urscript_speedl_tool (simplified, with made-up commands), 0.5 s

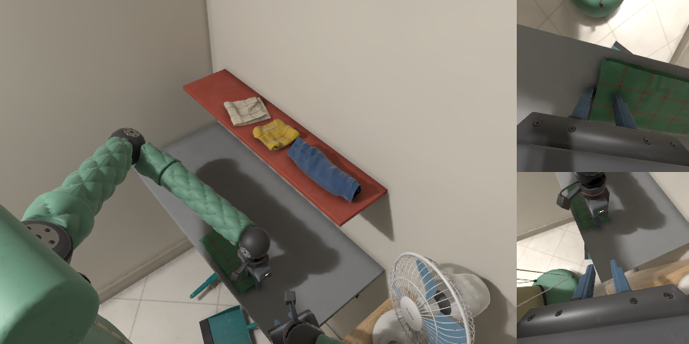R 68 990 424, -15 79 59, 90 -15 42, 29. L -13 1148 629, -2 100 2, -62 -3 78, 36. Base. Camera 1164, 0 72 69, 100 0 0

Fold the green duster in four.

right: speedl(in_tool([0.000, 0.000, 0.000, 0.00, 0.00, 0.00]), a=5)
right: rq_move(188)
left: speedl(in_tool([-0.001, -0.001, 0.008, 0.00, 0.00, 0.00]), a=5)
left: rq_move(171)
set_base([0.000, 0.000, 0.000])
